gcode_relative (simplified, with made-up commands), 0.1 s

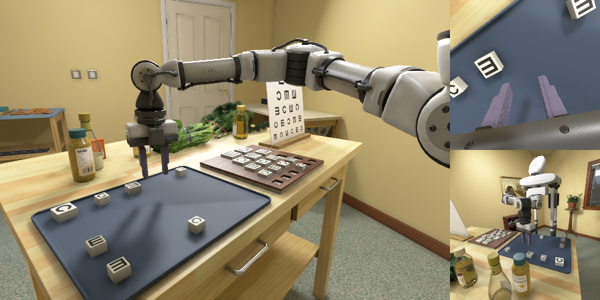R 785 121 63, 0 0 -100, -33 -95 0, 38. Base. Camera 284 430 288, 63 -72 -29, -75 -66 1

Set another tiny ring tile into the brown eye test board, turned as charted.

G91 G1 X9.3 Y24.5 Z-1.5 A-0.1 B0.2 C4.2 S37.9
